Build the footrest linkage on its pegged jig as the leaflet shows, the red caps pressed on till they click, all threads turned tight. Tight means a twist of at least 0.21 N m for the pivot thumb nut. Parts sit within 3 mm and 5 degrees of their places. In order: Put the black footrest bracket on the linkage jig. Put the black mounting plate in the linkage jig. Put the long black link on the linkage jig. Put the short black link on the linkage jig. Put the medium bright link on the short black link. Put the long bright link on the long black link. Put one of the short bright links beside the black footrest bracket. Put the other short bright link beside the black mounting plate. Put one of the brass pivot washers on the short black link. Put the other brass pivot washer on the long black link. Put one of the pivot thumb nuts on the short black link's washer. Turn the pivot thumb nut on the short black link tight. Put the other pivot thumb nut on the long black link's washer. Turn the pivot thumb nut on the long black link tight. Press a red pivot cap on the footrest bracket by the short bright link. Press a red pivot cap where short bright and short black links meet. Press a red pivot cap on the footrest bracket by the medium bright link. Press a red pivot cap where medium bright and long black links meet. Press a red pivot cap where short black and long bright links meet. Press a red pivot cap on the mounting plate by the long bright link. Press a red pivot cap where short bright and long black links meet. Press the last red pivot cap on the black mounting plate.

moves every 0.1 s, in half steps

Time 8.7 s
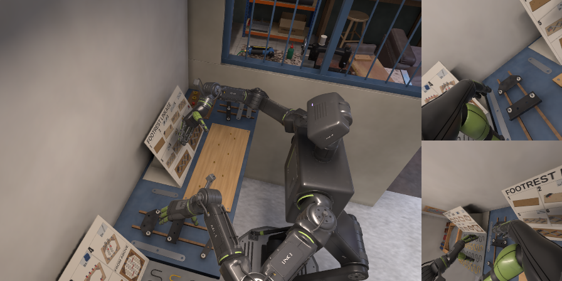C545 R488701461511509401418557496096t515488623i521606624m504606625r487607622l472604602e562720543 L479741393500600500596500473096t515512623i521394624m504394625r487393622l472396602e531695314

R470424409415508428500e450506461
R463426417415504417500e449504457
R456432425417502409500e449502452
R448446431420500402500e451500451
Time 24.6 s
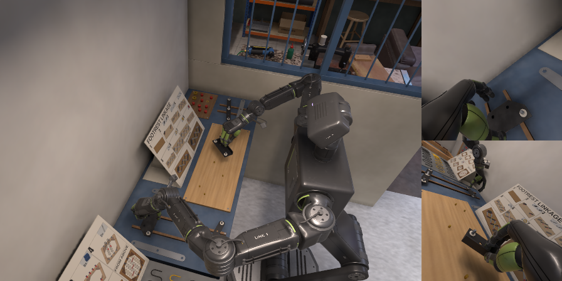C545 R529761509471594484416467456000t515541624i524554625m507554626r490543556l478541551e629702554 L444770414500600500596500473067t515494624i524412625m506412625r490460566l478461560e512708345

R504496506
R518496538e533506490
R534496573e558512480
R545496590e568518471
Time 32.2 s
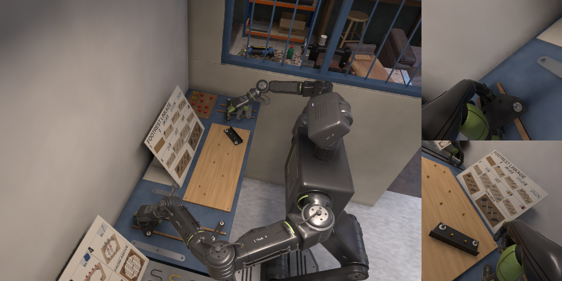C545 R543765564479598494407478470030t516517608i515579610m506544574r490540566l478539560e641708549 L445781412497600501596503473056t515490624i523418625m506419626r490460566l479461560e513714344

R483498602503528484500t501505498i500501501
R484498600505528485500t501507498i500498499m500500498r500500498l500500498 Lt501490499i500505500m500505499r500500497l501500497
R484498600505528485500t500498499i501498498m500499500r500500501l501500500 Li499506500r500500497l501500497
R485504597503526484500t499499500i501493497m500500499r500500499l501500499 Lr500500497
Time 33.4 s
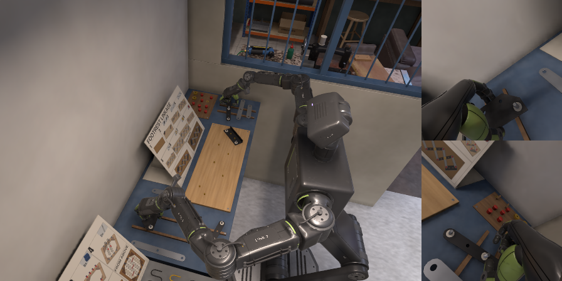C545 R538775601501600500400501508019t517523606i517570607m506544574r490540566l479539560e617706557 L449769415497600500598503481054t515488624i523419625m507419625r490459557l479459552e512709344

L578464557500474500500
L583482559500472500500r500498499l500499499
L585492560500472500500
L587496560501474498500
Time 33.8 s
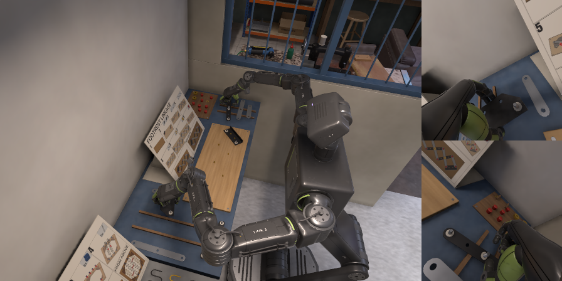C545 R538775601501600500400501508019t517523606i517570607m506544574r490540566l479539560e617706557 L465764428496600500600504501054t515488624i523419625m507419625r490458556l478458551e510706353

L587498560499474497500
L586498562498472499500e490504588
R503496499500502500500 L586498562500472500500e495506592
R501498496 L587500560500474500500e501510594
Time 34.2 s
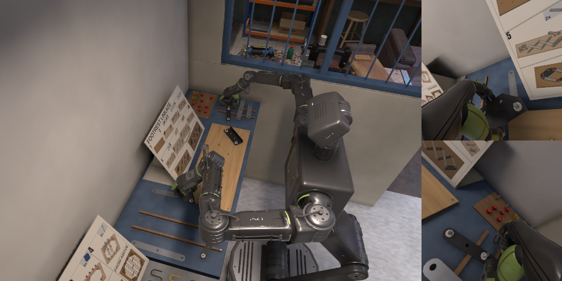C545 R538775601501600500400501508019t517523606i517570607m506544574r490540566l479539560e617705556 L484764441497600500598503521054t515488624i523419625m507419625r490457556l478458551e508708370

R501498496 L585504560500474500500e507502600
L580510556498474499500e513484602
L561528543500476500500e516504582
L540548525501480498500e517550555
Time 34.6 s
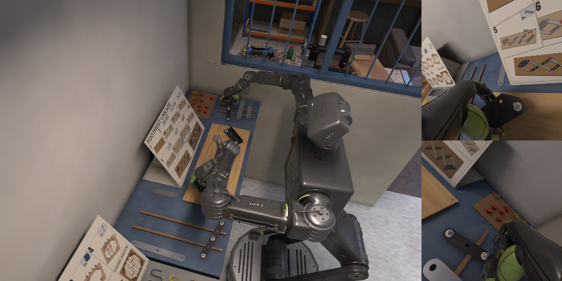C545 R538775601501600500400501508019t517523606i517570607m506544574r490540566l479539560e618706556 L500767453496600499592504539054t515488624i523419625m507419625r490457556l478458551e510708389

L520550509501484498500e513558528
L508540501500488500500
L503520499500494500500
hold
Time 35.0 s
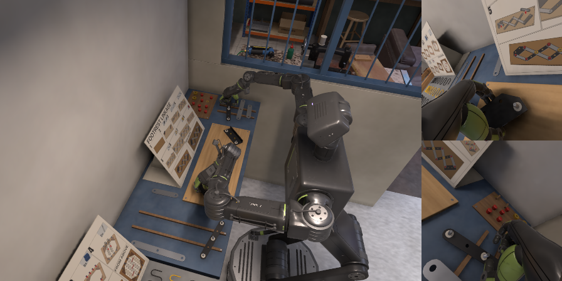C545 R538775601501600500400501508019t517523606i517570607m506544574r490540566l479539560e618705556 L502776454497600498588503547054t515488624i523419625m507419625r490457556l478458551e512717393

hold
L501498498
hold
L499500497
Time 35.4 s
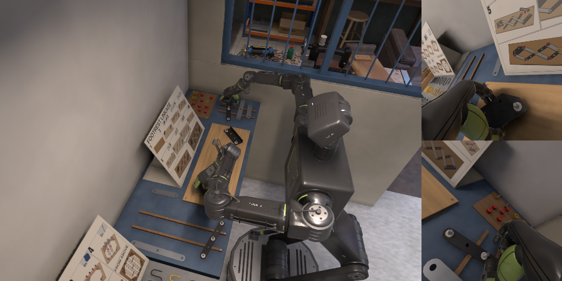C545 R538775601501600500400501508019t517523606i517570607m506544574r490540566l479539560e618705556 L502776455498600498588503547054t515488624i523419625m507419625r490457556l478458551e512717393

L499502497503500499500
L501504498
L501502498
L501502498
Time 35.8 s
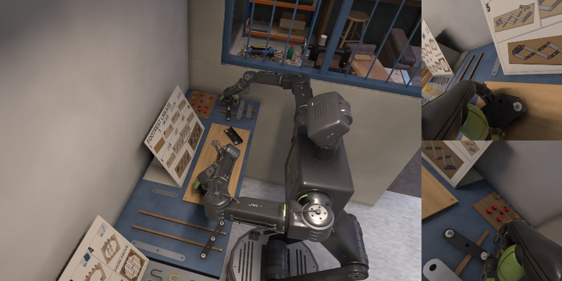C545 R538775601501600500400501508019t517523606i517570607m506544574r490540566l479539560e618705556 L502778455498600499588502547054t515488624i523419625m507419625r490457556l478458551e512718393

L501502498e503514499
L501504498e503520497
L501504496e504520499
L501502496
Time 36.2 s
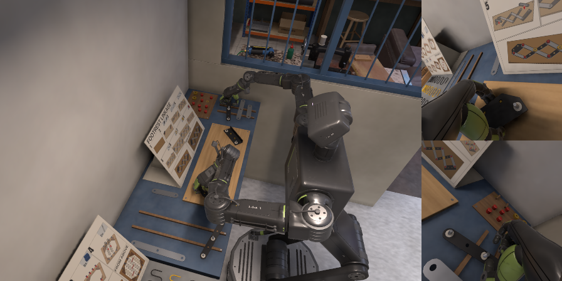C545 R538775601501600500400501508019t517523606i517570607m506544574r490540566l479539560e618705556 L502779455498600500588502547054t516488624i523419625m507419625r490457556l478458551e513721392

L501496498e500492506
hold
hold
hold
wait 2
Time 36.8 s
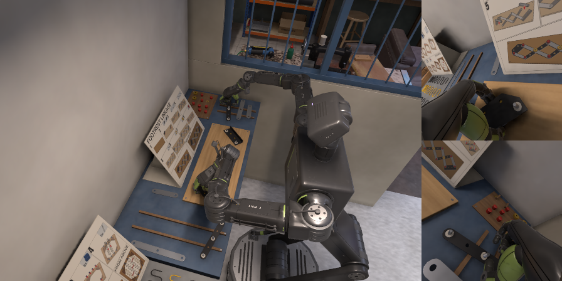C545 R538775601501600500400501508019t517523606i517570607m506544574r490540566l479539560e618706556 L502779455498600499588502547054t516488624i523419625m507419625r490457556l478458551e512720392

R504514499 L503498499t500495500i500502500m500502500
R506530502 Lt501500500i500501500m500501500
R504534501 Lt500502500i500498500m500498500
R503530499 Lt500504500i500496500m500496500
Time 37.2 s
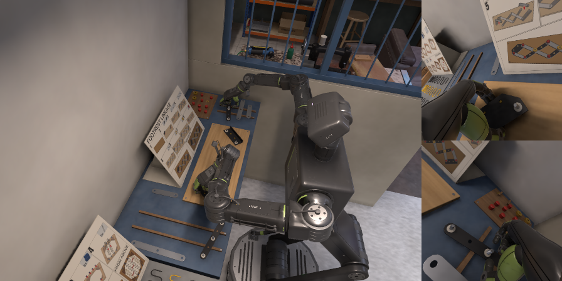C545 R539780602501600499400501508019t517523606i517570607m506544574r490540566l479539560e616706557 L502779455498600499588502547056t516489624i523418625m507418625r490457556l478458551e512720392

R501522496 L501496496t500506500i500494500m500494500r500501502l500501501
R503514497 L501494496t500504500r500503503l501503503
R501504496 L501488496r500502506l500501504
L503480499r500501504l500501503
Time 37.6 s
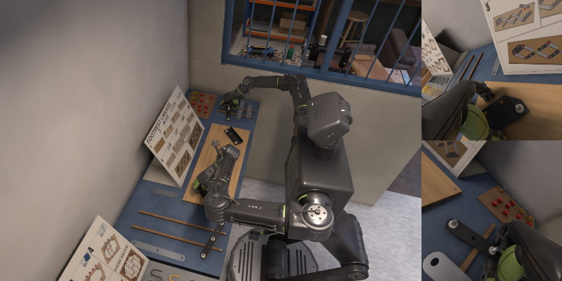C545 R539784602501600500400501508019t517523606i517570607m506544574r490540566l479539560e614706557 L502777454498600499588502547066t516494624i523413625m507413625r490460559l478460553e512719392

L501470498r500500503l500501505
L501464498r500500502
L501464496r500500502l501500504
L501468496r500500502l501500502
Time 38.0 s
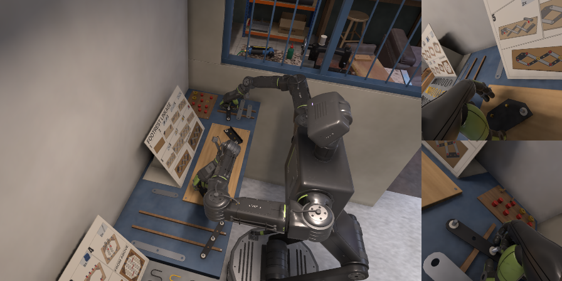C545 R539785602501600500400501508019t517523606i517570607m506544574r490540566l479539560e614706557 L502771454498600499588502547066t516494624i523413625m507413625r490460563l478461558e512716392

L503482499r500500502
Lr500500502
L501498498r500500502
hold
hold
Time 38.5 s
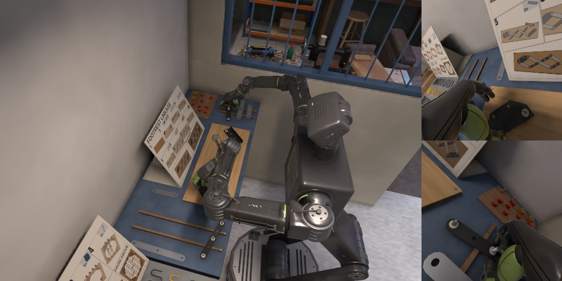C545 R539784602501600500400501508019t517523606i517570607m506544574r490540566l479539560e614706557 L502769455498600499588502547066t516494624i523413625m507413625r490460566l479461560e512715392

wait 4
Li500499500m500501500
Lt499504501i498494501m499513496
Lt499511500i495488500m498534480
Lt500515499i494485498m499539462
Lt501513498i494489497m501528459
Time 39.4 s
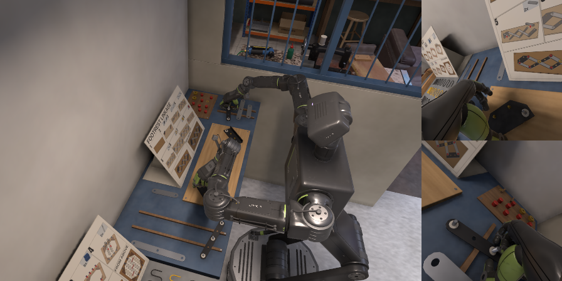C545 R539784602501600500400501508019t517523606i517570607m506544574r490540566l479539560e614706557 L502769455498600499588502547066t515504624i519401625m505446605r490460566l479461560e512715392

Li496494498
Lt500504499
Lm500500494
hold
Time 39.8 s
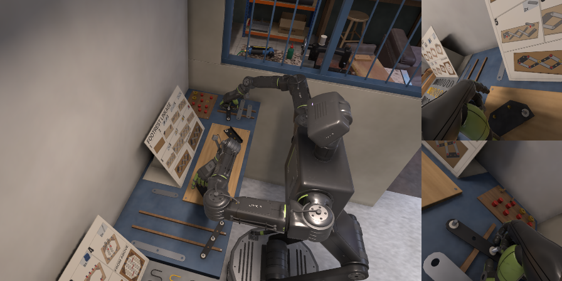C545 R539784602501600500400501508019t517523606i517570607m506544574r490540566l479539560e614706557 L502769455498600499588502547071t515512623i515394623m506457577r490460566l479461560e512715392

hold
Lm500500499
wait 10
Rt500502501i500498501 Lt500495501i500504501
Rt500504501i500496501 Lt500484501i500518498
Rt500504500i500495500 Lt500483498i500518496
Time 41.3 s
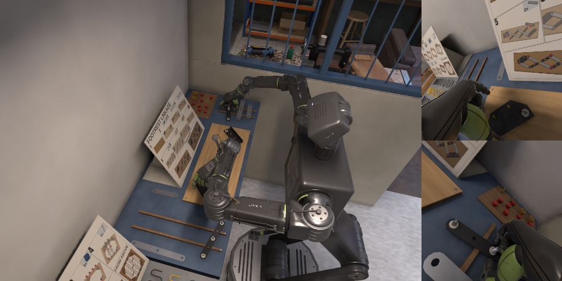C545 R539784602501600500400501508017t517525607i517569608m506544574r490540566l479539560e614706557 L502769455498600499588502547062t515506624i515402624m506457575r490460566l479461560e512715392

Rt501504500i501495500 Lt500486494i500516489
Ri501495500 Lt500488487i501513485
Rt500499500i500499500 Lt500490486i501511489
Rt499500499i500497498m500500499r500500499l500500499 Lt501488489i501509495
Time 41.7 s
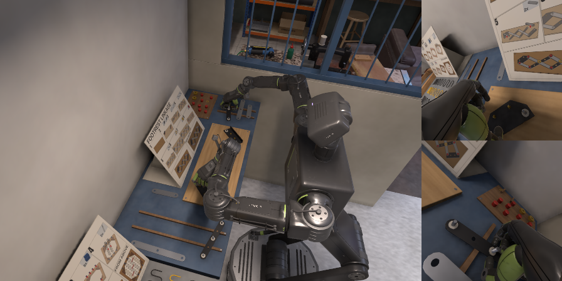C545 R539784602501600500400501508013t518527607i518565609m506544574r490540566l479539560e614706557 L502769454498600499588502547032t516487612i516424609m506457575r490460566l479461560e512715392

Rt500504497i501494496m500500497r500500497l500500497 Lt500495494i500502499
Rt500507497i501492496l501500497 Lt500498498i500503500
Rm500500497r500500497 Lt500500499i500501499
Rt501508498i502492498m500500497r500500497l501501497 Lt501497500i501504499m500500499r500500499l500500499
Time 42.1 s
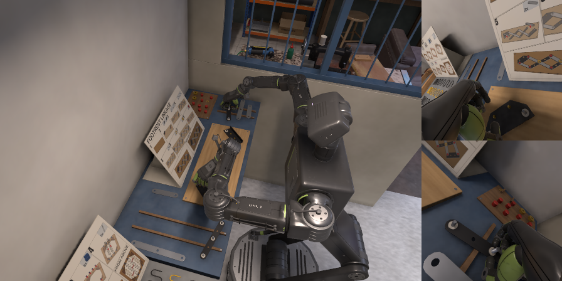C545 R539784602501600500400501508011t517528606i518564607m507544571r490540563l479539557e614706557 L502769454498600499588502547024t516482607i517428608m506457575r490460566l479461560e512715392

Rt501504499i501495499m500500497 Lt501496500i500501500m500500499r499500500l500499500
Rt500502499i500496499m500500497r500501497 Lt500498499i500503499r500500499l500500499
R501498496l500501499 Lt500501500i500499500r500500501l500500501
Lt500499500m500500501
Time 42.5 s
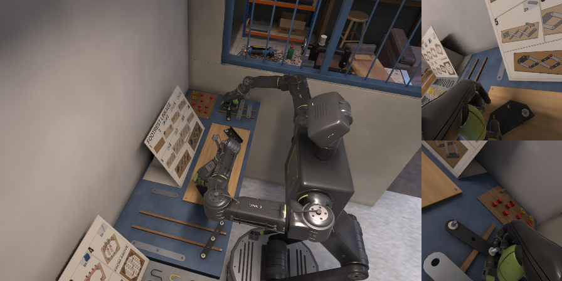C545 R539784602501600500400501508011t517529606i518564607m507544568r490541559l479541554e614706557 L502769454498600499588502547021t516479606i517430607m506457574r490460566l479461559e512715392

R501490496r500500501 L501484490501506498500e494476492
R501478496 L502464475501512498500e488462473
R500450494500498500500m500500501l500499501 L500462445500520500500e483466439
R498424489 L500476415500528500500e482478400
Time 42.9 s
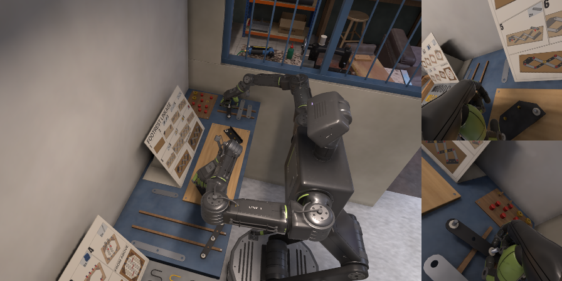C545 R539778601501600499400501507010t517529606i518564608m507544568r490541560l479540554e616706557 L502763447498600500593502537020t517477606i517429607m506457575r490460566l479461560e509710385

R496414465500494500500 L498488396501532498500e489480382
R491420435500490500500 L500496392501532498500
R487440411500488500500 L500498392500532500500
R485462399500488500500 L499498394500534500500
